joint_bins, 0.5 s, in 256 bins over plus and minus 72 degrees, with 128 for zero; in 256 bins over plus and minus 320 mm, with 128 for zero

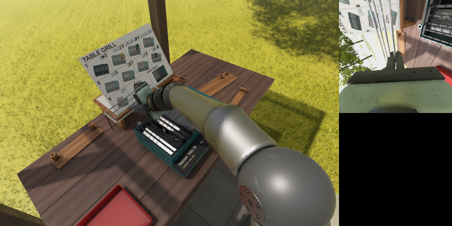R joints 30 28 4 88 64 37 10, 707 -198 280, 79 23 -57, -59 -2 -81, 4. Torso joints 468. Base. Camera 265 39 775, 48 -46 -75, -74 -67 -7

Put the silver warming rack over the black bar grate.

141 142 124 112 126 142 123 0 128 128 128 128
